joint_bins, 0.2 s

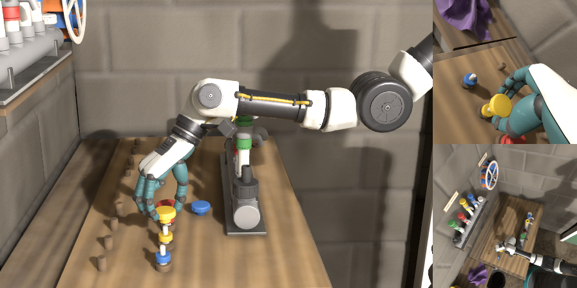R joints 39 0 59 19 -66 -32, 632 -173 94, 0 0 -100, 87 50 0, 35, tips 14 21 124, 24 70 125, 6 71 125, -10 43 56, -22 42 51. Torso joints 447. Base. Camera 562 765 552, -3 -94 -33, -100 3 0

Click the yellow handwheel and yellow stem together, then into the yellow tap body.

132 127 119 126 129 128 53 128 128 128 128 128 128 128 128 128 128 128 128 128 128 128 128 128 128 128
